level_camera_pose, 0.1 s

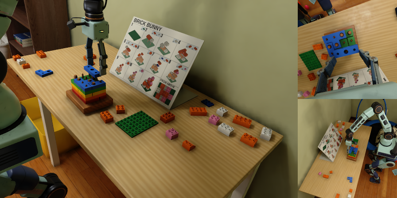R -179 401 857, -1 100 0, -64 0 77, 88. Base. Camera 539, 4 53 85, 100 -7 0
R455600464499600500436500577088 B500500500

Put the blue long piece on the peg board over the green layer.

R455601464499600500436500577079
